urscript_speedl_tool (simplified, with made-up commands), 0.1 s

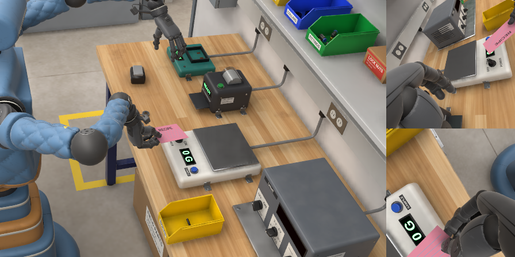R 21 1192 1271, 73 43 53, -28 90 -34, 0, tips 17 42 122, 24 56 124, 6 53 124, -13 50 121. L 26 1076 1610, 1 100 0, -76 1 65, 76, tips 16 0 124, 28 -93 125, 6 -93 125, -17 -93 121. Camera 1346, 8 67 74, 99 -12 0

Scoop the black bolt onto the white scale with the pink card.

right: speedl(in_tool([0.208, 0.077, -0.135, -0.44, 0.21, 0.12]), a=5)
right: rq_move(255)
right: set_thumb([0.000, 0.000, 0.000])
right: set_index([0.000, 0.000, 0.000])
right: set_middle([0.000, 0.000, 0.000])
right: set_ring([0.000, 0.000, 0.000])
left: speedl(in_tool([0.000, 0.000, 0.000, 0.00, 0.00, 0.00]), a=5)
left: rq_move(53)
left: set_thumb([0.000, 0.000, 0.000])
left: set_index([0.000, 0.000, 0.000])
left: set_middle([0.000, 0.000, 0.000])
left: set_ring([0.000, 0.000, 0.000])
